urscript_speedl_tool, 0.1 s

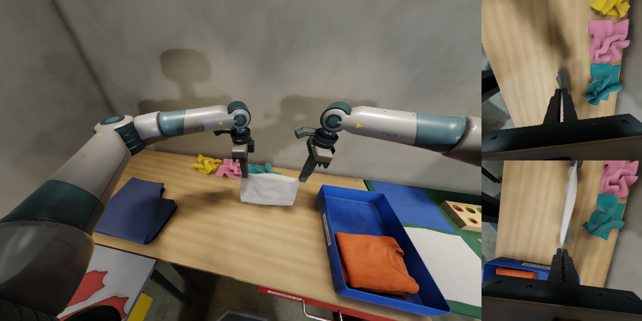R 243 461 431, -11 99 2, 16 0 99, 3. L 18 477 470, 10 99 -1, 17 -1 99, 6. Base. Camera 678, 0 65 76, 100 0 0

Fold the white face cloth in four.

speedl(in_tool([-0.013, -0.098, 0.084, 0.00, 0.00, 0.00]), a=5) # right
rq_move(245) # right
speedl(in_tool([0.007, -0.086, 0.074, 0.00, 0.00, 0.00]), a=5) # left
rq_move(239) # left
set_base([0.000, 0.000, 0.00])
